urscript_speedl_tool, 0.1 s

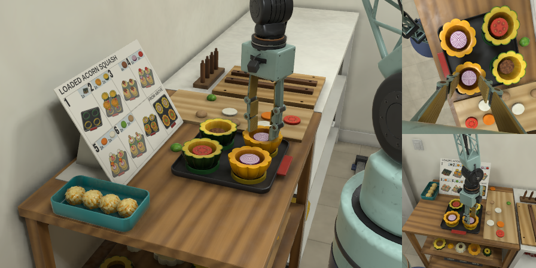R 173 627 1198, 0 100 0, -72 0 70, 62. Base. Camera 713, 0 48 88, 100 0 0

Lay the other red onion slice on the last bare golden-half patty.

speedl(in_tool([0.000, 0.000, 0.000, 0.00, 0.00, 0.00]), a=5)
rq_move(160)
set_base([0.000, 0.000, 0.00])
